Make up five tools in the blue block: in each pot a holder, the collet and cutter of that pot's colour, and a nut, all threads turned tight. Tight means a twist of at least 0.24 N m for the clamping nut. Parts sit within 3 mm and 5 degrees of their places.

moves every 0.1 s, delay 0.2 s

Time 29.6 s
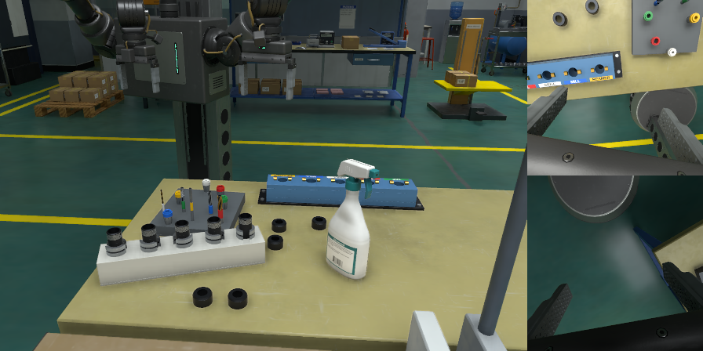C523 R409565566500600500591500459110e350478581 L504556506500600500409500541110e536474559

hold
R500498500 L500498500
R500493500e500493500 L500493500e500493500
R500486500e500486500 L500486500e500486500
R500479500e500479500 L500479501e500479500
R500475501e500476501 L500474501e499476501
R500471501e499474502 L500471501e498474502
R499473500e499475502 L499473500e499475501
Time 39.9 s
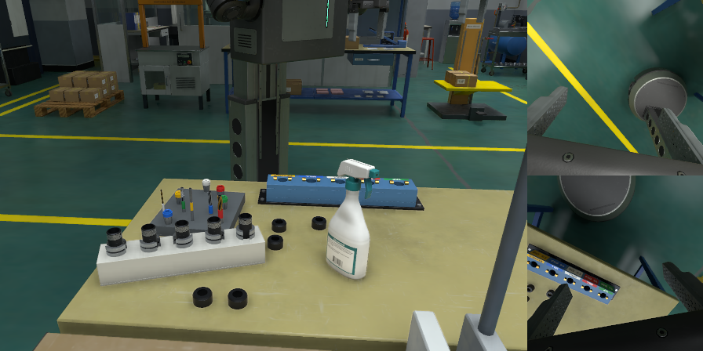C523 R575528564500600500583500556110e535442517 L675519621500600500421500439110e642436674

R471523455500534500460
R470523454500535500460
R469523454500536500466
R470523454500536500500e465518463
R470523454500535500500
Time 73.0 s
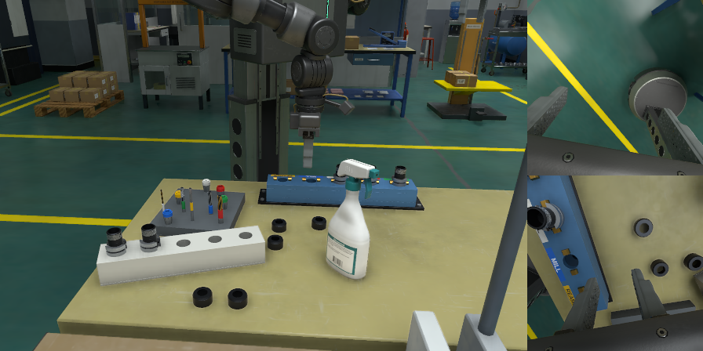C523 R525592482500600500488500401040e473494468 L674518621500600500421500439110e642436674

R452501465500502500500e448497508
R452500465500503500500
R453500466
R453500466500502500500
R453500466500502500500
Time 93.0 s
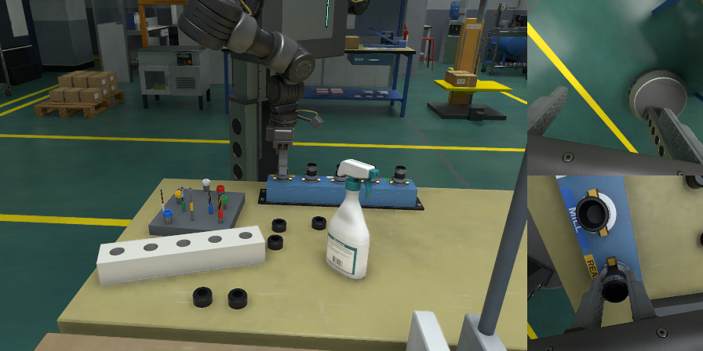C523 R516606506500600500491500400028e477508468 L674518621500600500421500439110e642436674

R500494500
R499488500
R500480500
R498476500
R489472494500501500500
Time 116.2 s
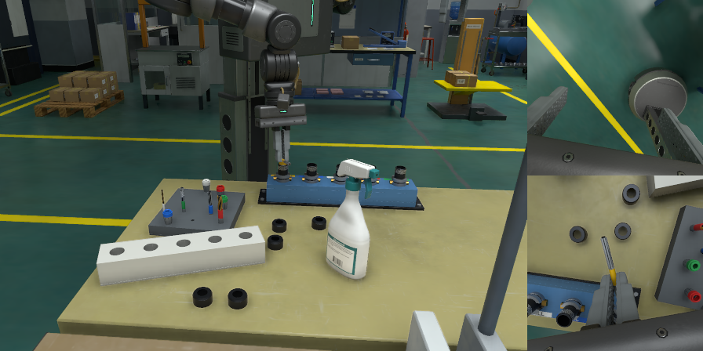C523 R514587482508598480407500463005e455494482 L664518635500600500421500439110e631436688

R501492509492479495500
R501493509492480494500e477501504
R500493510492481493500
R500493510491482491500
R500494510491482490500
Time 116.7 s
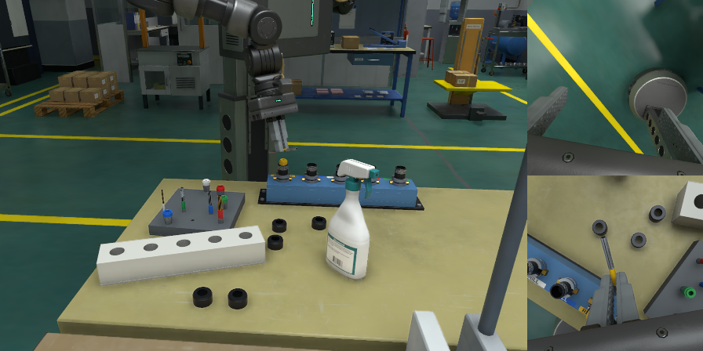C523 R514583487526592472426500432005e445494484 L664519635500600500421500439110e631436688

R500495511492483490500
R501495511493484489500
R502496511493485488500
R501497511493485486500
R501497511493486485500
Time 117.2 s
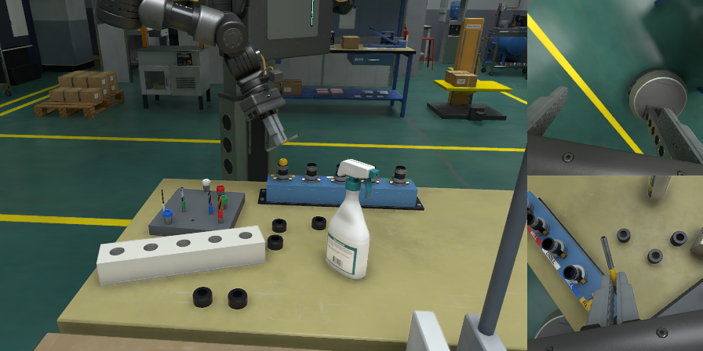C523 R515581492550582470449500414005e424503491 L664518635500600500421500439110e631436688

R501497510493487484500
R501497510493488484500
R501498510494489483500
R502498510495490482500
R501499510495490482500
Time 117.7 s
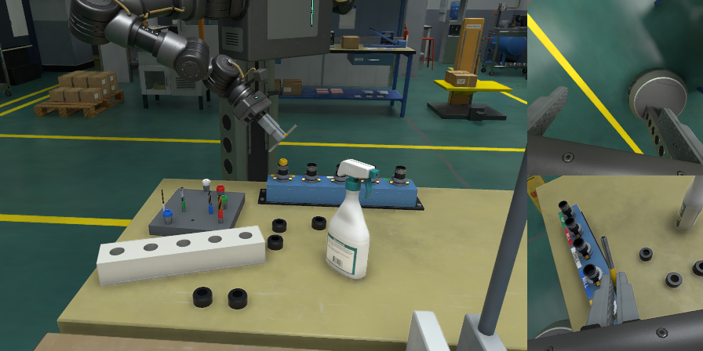C523 R515580498574562476469500405005e406510503 L664518635500600500421500439110e631436688

R501499510495491481500
R501500510495492480500
R502499509496494479500
R502499509496494479500
R501499508497495479500
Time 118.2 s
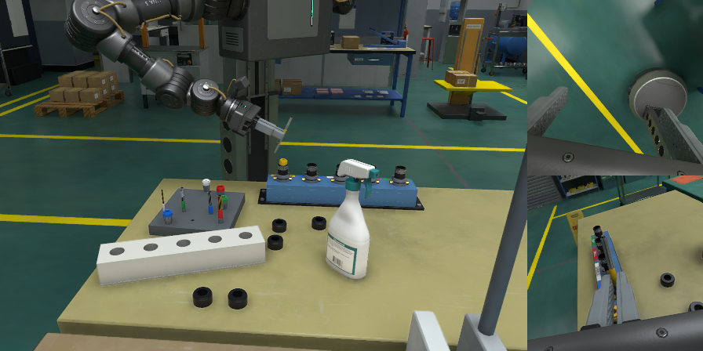C523 R516579503593533484483500401005e404516506 L664518635500600500421500439110e631436688

R501500507497496479500e517527494
R501500505498497483500
R501499504498498488500
R500499502
R500499501500500498500
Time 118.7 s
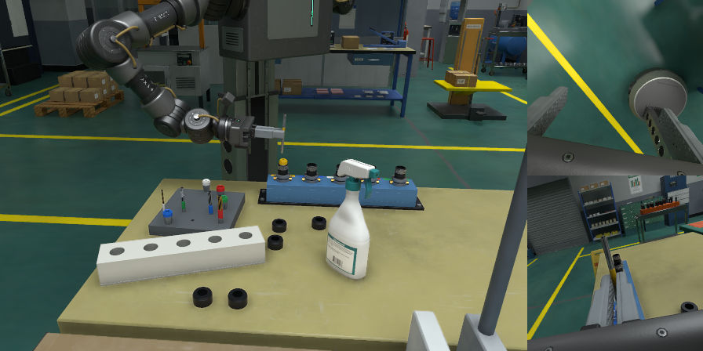C523 R516579505599502490490500401005e410527504 L664518635500600500421500439110e631436688

hold
hold
hold
R501503500
R502507500500500499500
R501510500
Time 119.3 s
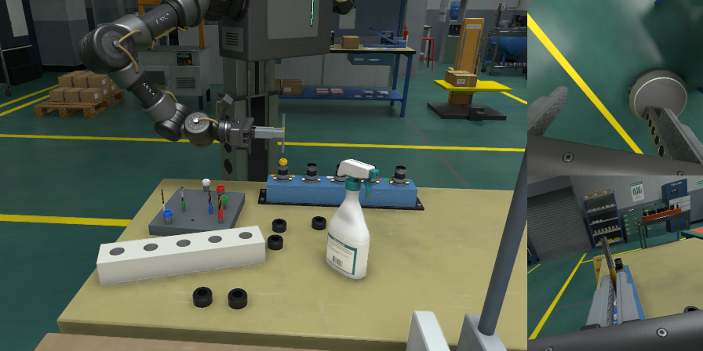C523 R516579506599501490490500401005e411528504 L664518635500600500421500439110e631436688

R500511500
R500509500
R500508500
R500505500
R500503500
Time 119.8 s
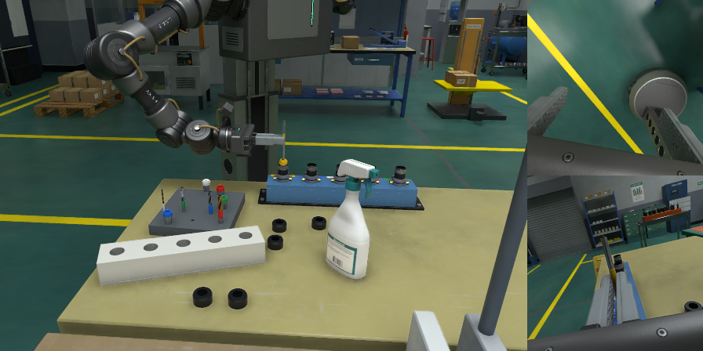C523 R516584506599500490490500401005e413532504 L664518635500600500421500439110e631436688

hold
hold
R500500500
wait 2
R500505500
R500510500
R500514500
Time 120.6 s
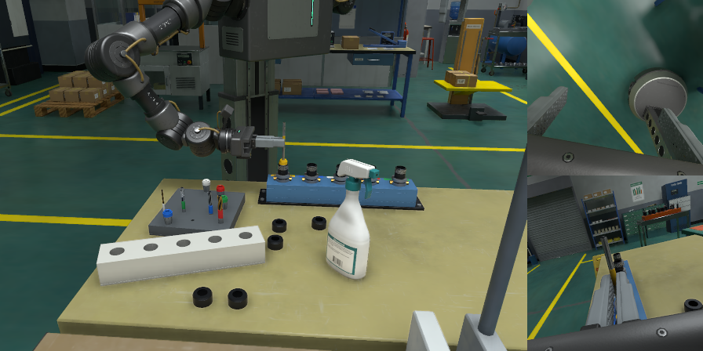C523 R516585506599500490490500401005e414533504 L664518635500600500421500439110e631436688

R500515500
R500512500
R500508500
hold
hold
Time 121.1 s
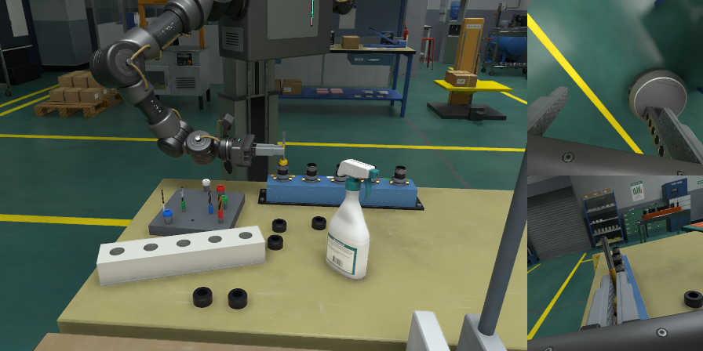C523 R516591506599500490490500401005e416538505 L664518635500600500421500439110e631436688

hold
R500500500500500500517
hold
hold
hold
hold
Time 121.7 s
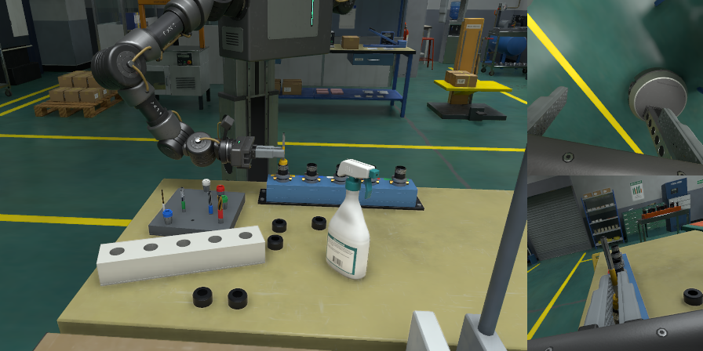C523 R516592506599500490490500401022e416538505 L664518635500600500421500439110e631436688

hold
R498499501
R493497501
R488494498500500502500
R484491493500499506500
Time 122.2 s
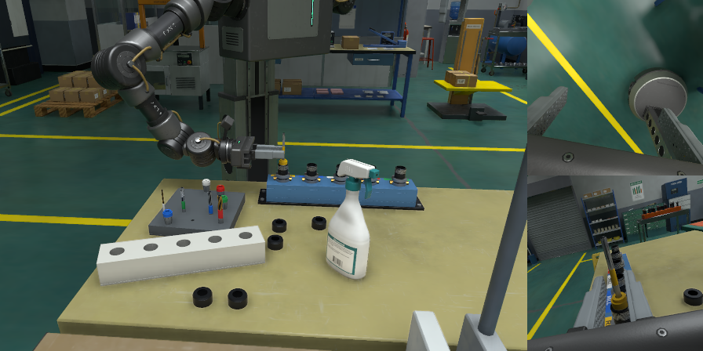C523 R516592506599500490490500401022e416538505 L664518635500600500421500439110e631436688

R485490486501497511500
R488491482501495515500
R491493479501495518526
R492495477501495519500
R494496476501494519500
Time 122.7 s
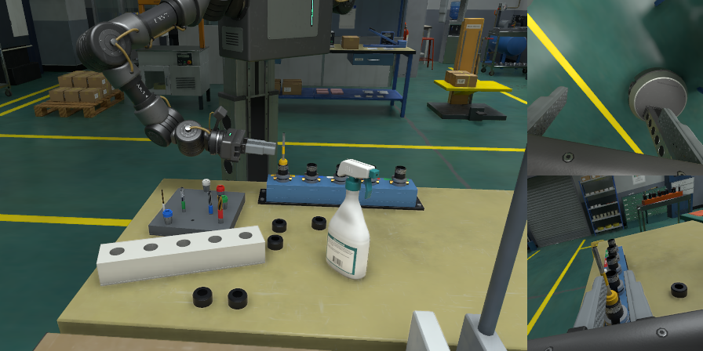C523 R509588500599516494494500400022e406521505 L664518635500600500421500439110e631436688

R495498476500494518500
R496499476500494518500
R497501476500494519500
R498502474499494519500
R499503475498493519500
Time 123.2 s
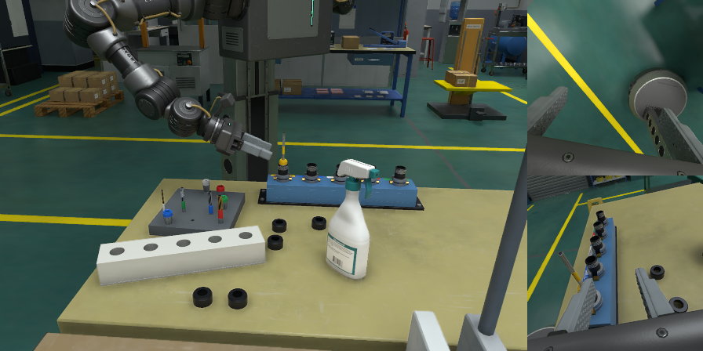C523 R507586488589546503504500400048e403510506 L664518635500600500421500439110e631436688

R500504475498493519500e522490481
R501505476498493518500e527490479
R501506476498493518500e531492477
R501507476497493518500
R502509476496493518500
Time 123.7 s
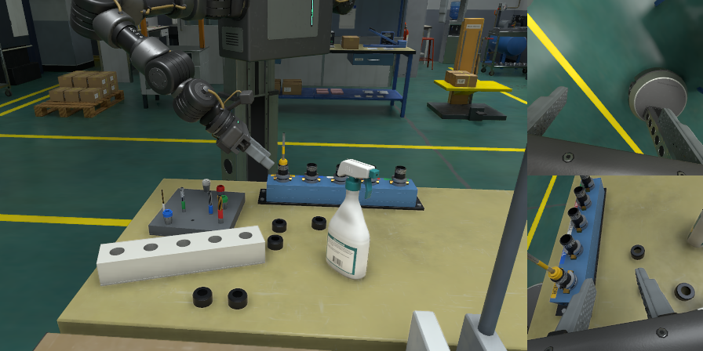C523 R507588475570571511515500401048e414505497 L664518635500600500421500439110e631436688

R502509477496493517500
R502511477496493517500
R502511477495493517500
R503513479495492516500
R503514479494492516500
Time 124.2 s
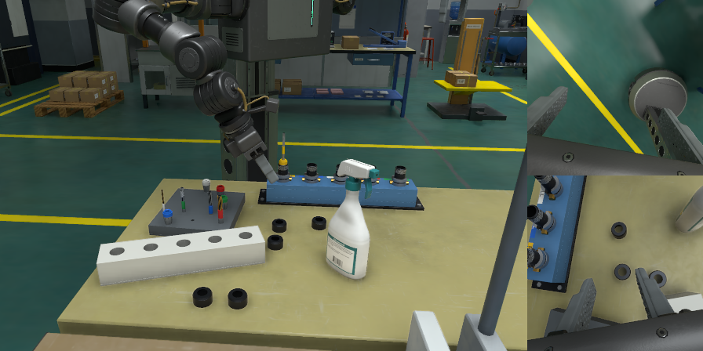C523 R507592463544589513528500404048e433502487 L664518635500600500421500439110e631436687

R502516481494492516500
R502517482494492516500
R502519483493492515500
R502521485493492515500
R501522487493492513500
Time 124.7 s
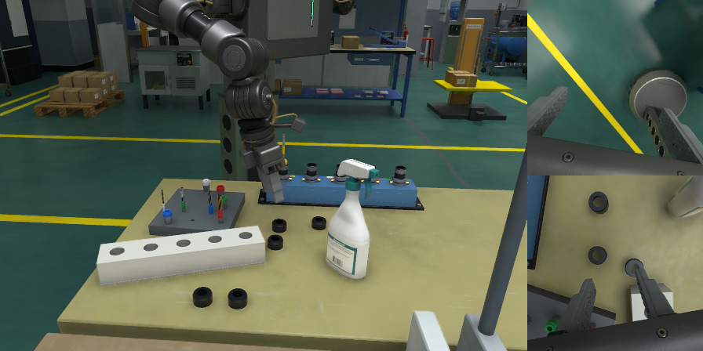C523 R509600453517598508541500409048e457501482 L664518635500600500421500439110e631436688

R502522490495494509500
R501522492497497505500
R500521495
R500517497
R500512499
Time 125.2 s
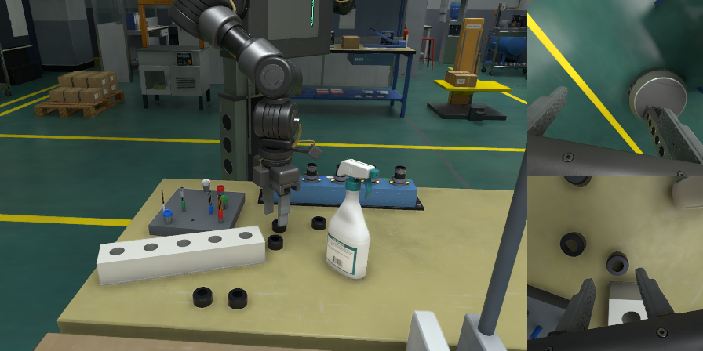C523 R510611448500600501550500413048e472507482 L664519635500600500421500439110e631436688

R500507500
hold
hold
hold
R500504500
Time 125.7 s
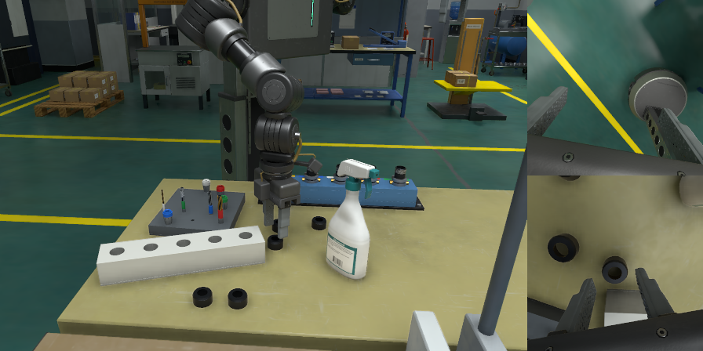C523 R510616448500600500550500413048e473510482 L664518635500600500421500439110e631436687

R500509500
R500515501
R500518500
R500516501
R500510500499500500500
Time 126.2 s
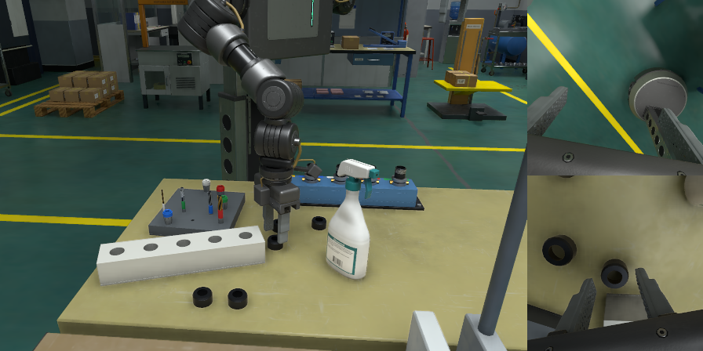C523 R510621448500600500550500413048e475514483 L664518635500600500421500439110e631436688

hold
R500501500
hold
R500500500500500500476
hold
hold
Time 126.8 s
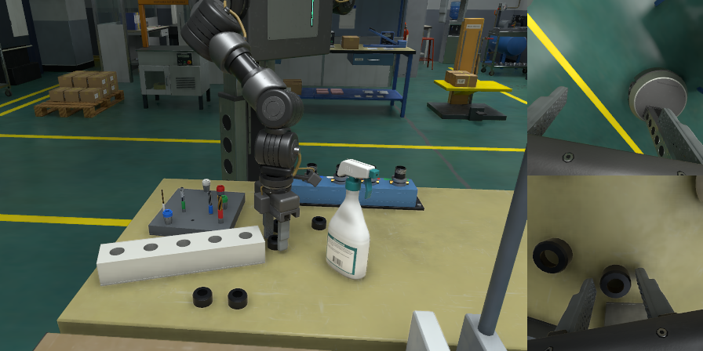C523 R510624448500600500550500413048e475516483 L664518635500600500421500439110e631436687

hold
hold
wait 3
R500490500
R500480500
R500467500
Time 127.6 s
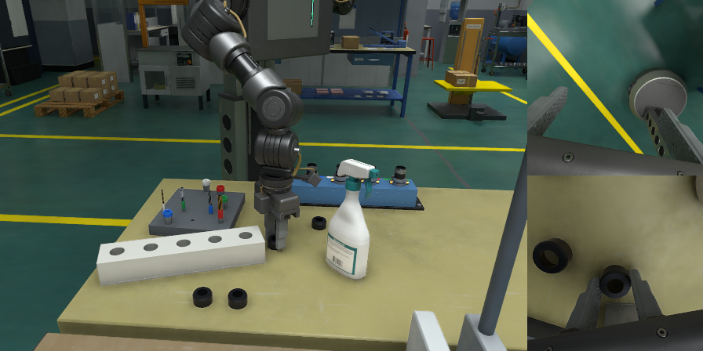C523 R510623448500600500550500413034e475515483 L664518635500600500421500439110e631436687

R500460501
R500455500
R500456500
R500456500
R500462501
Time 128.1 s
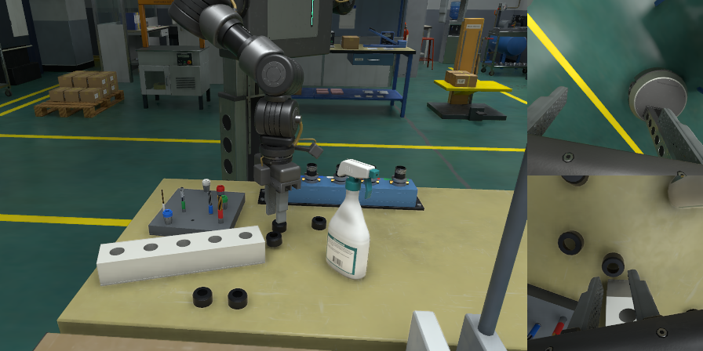C523 R510603448500600499550499413024e469501482 L664518635500600500421500439110e631436687

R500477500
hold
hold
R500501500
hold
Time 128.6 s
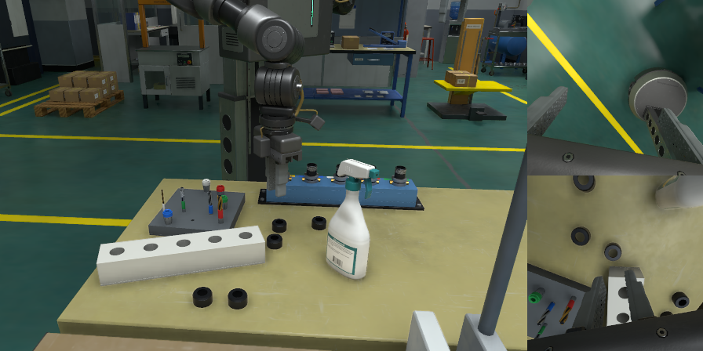C523 R510593448500600500550500413024e467495482 L664518635500600500421500439110e631436687

hold
R500491500500500500524
R499487501
R499502502
R498526503
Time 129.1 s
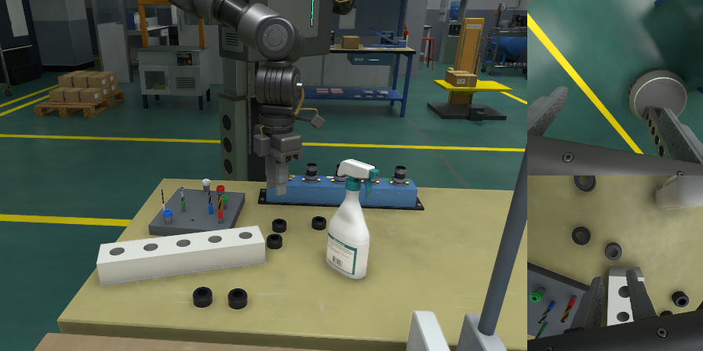C523 R510590448500600500550500413042e466493482 L664518635500600500421500439110e631436687

R499543502
R500548500
R500543500
R499534500
R500522501
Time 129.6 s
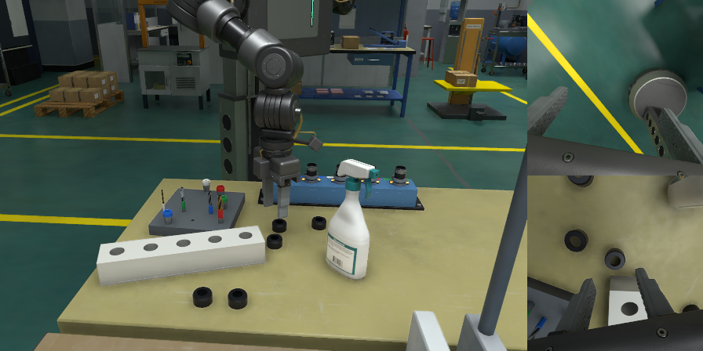C523 R509609448500600500550500413048e470505482 L664518634500600500421500439110e631436688

R500514501
R500506500
hold
hold
hold
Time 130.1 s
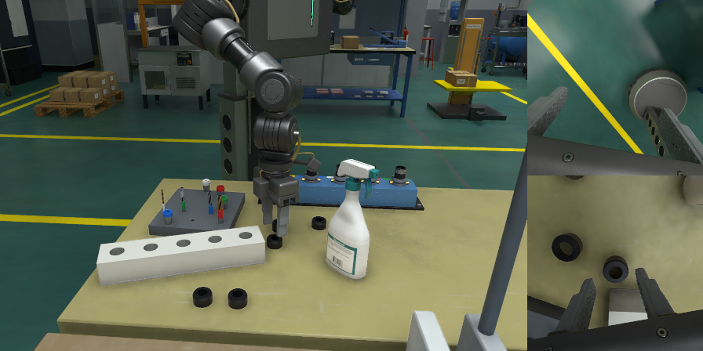C523 R509616449500600500550500413048e471510482 L664518635500600500421500439110e631436688

R500504499
R501509499
R500515500
R500518500
R499516500
R500510500
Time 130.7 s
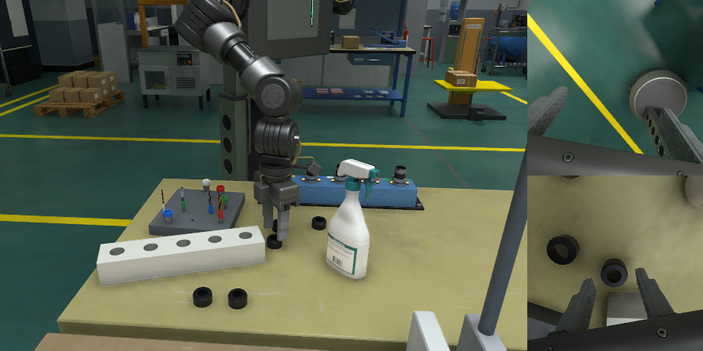C523 R509619448500600500550500413048e473512483 L664518635500600500421500439110e631436688

R500505500
hold
hold
R500500500500500500476
hold
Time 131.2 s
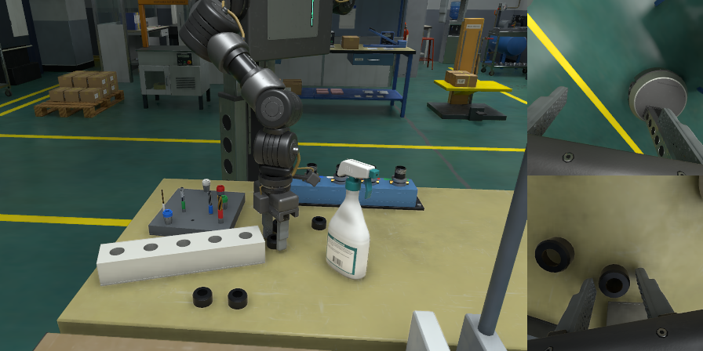C523 R509624448500600500550500413048e474516483 L664518635500600500421500439110e631436687

hold
hold
hold
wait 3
R500490501
R500479501
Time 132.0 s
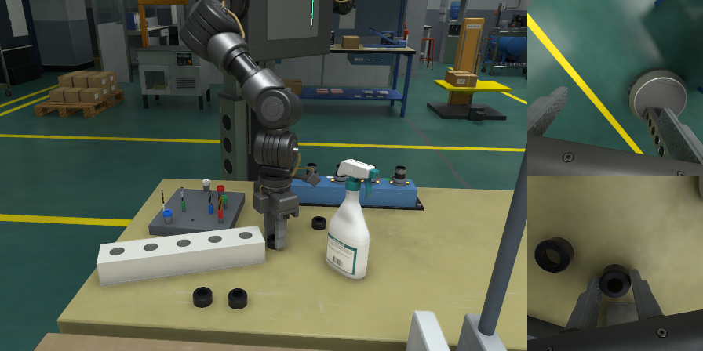C523 R509624448500600500550500413034e474516483 L664518635500600500421500439110e631436687

R500466500
R500460500
R500455499
R500456500
R500456500
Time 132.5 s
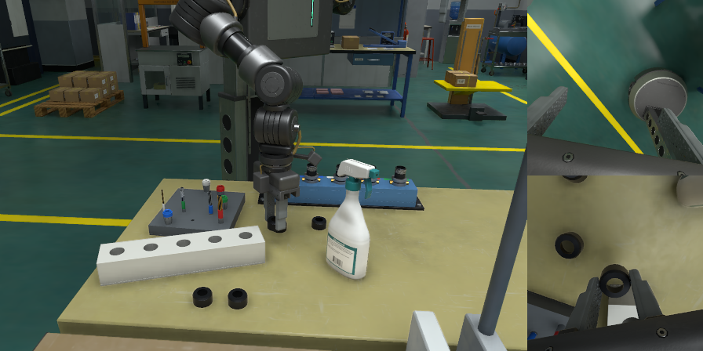C523 R509608448500600499550499413034e469505482 L664518635500600500421500439110e631436687

R500456502501499500500
R501456513501493500500
R503460528500486500500
R505467542500478500500
R506475551500473501500
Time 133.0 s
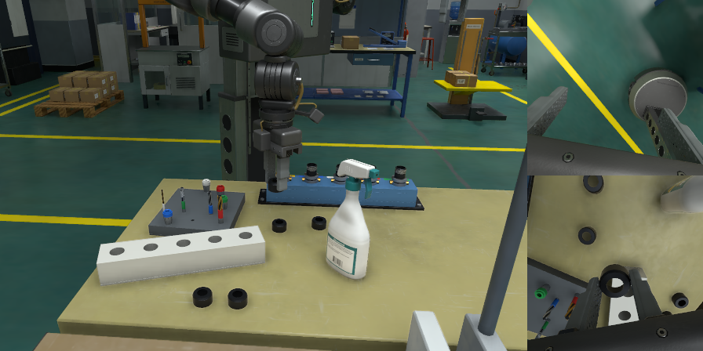C523 R510586453500600500557499418034e462490482 L664518634500600500421500439110e631436687

R506481555501470501500e492479504
R507482557501469500500
R507482558501468500500
R506482557501469500500
R506484555501469500500
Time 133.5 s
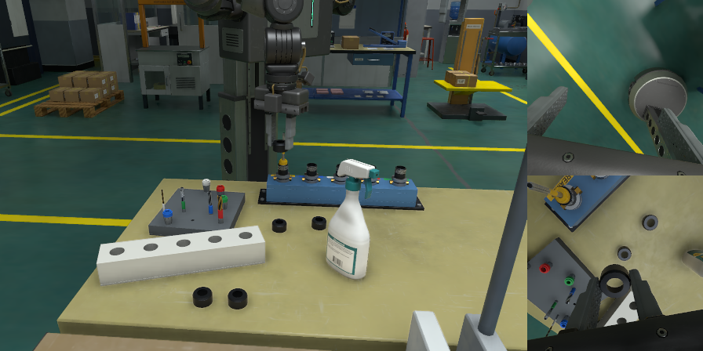C523 R513575480500600499590499457034e458480484 L664518635500600500421500439110e631436687

R506487552501468500500
R506495543501468501500
R504502534501470501500
R503508521501477500500
R501509509500486500500
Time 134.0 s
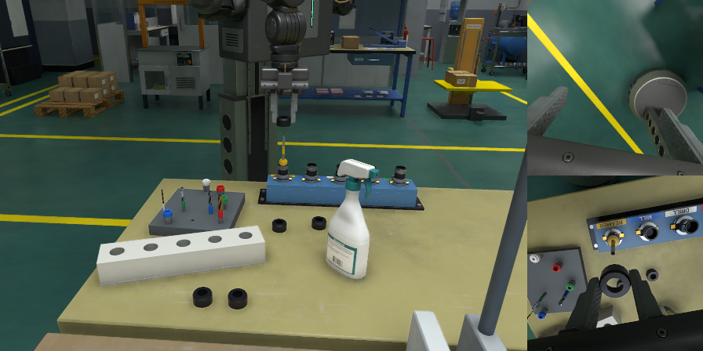C523 R515571503500600500600500509034e464476485 L664518635500600500421500439110e631436687

R500507502500494500500e504501499
R500503500500498500500
hold
hold
hold
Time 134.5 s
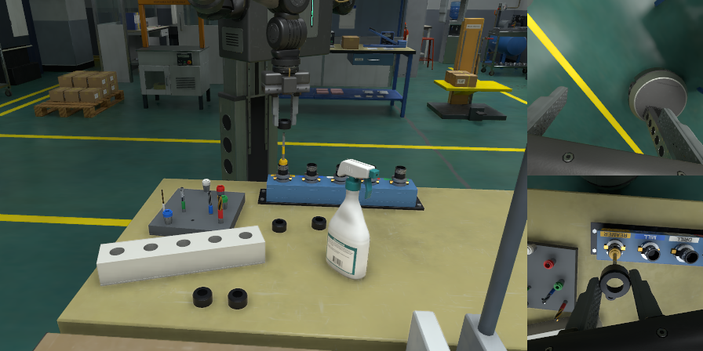C523 R516573506500600500598500522034e466477484 L664518635500600500421500439110e631436687

R499505500
R499512501
R499524501500499500500
R500533500
R500539500500499500500
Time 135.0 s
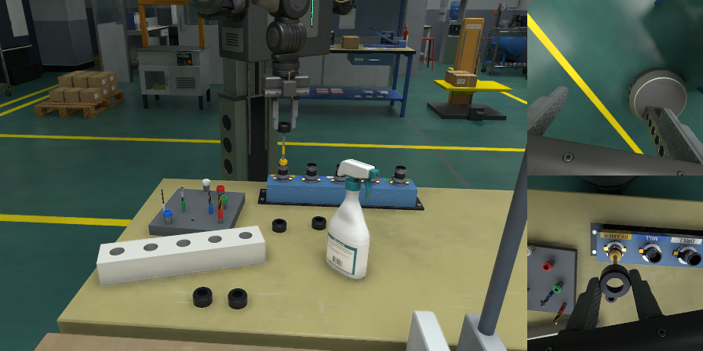C523 R516577506500600500598500522034e466479484 L664518635500600500421500439110e631436687

R500539500500499499500
R500534500500499499500
R500527500e506517499
R500518500500499500500e506512500
R500511501e504507500
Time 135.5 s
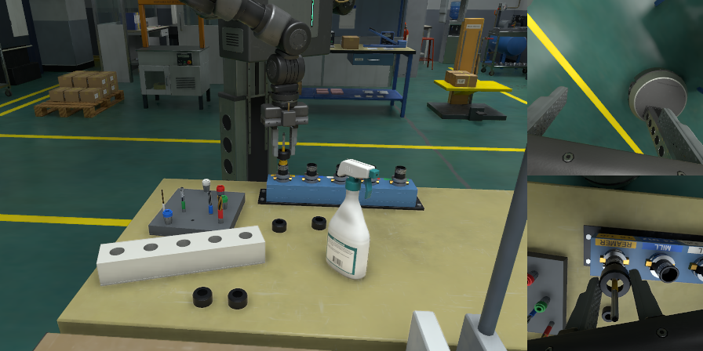C523 R516596506500600500597500524034e470494482 L664518635500600500421500439110e631436687

R500505501
R500501500
hold
hold
R500501500500523500500
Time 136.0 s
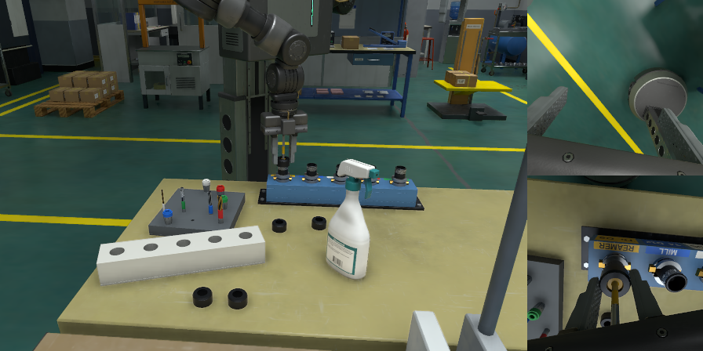C523 R516599506500600500597500525034e471496482 L664518635500600500421500439110e631436688

R500501500500546500500
R500501500500558500500
R500501500500559500500
R500501500500559500500e499503500 Le500501500
R500501500500559500500
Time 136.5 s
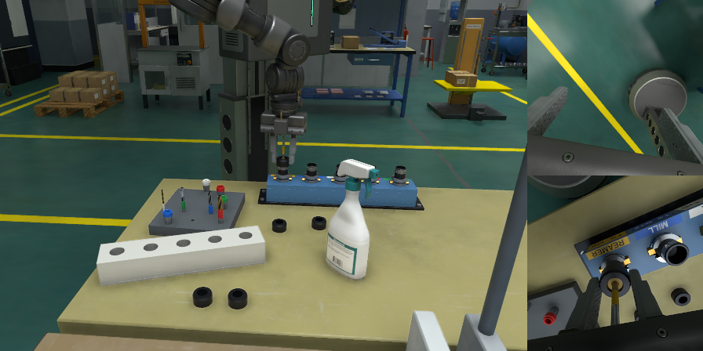C523 R515599506500600500590500457034e470498482 L664518635500600500421500439110e631436688

R500501500500559500500
R500501501500559500500
R500501501500559500500e499503499
R500501501500560500500
R501501501500560500500
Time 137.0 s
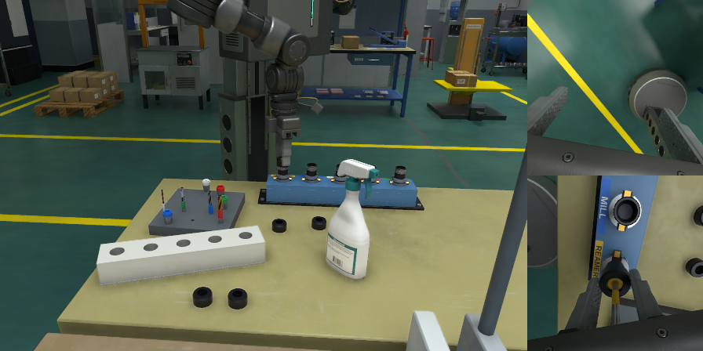C523 R515599506500600500511500401034e469500482 L664518635500600500421500439110e631436688

R501501501500559500500e498505499
R501501501500559500500
R501501501500559499500e498504500
R501501500500559499500
R501501500501559500500
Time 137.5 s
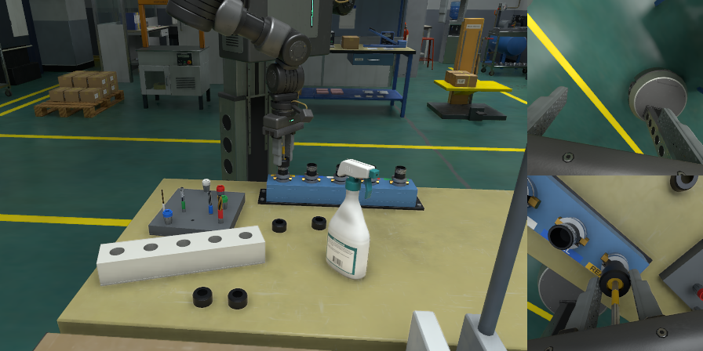C523 R515599506500600500420500439034e468501482 L664518635500600500421500439110e631436688

R501501500501559500500e499502500
R501501500500559500500
R501501500500559500500
R501501500500559500500
R501501500500558499500
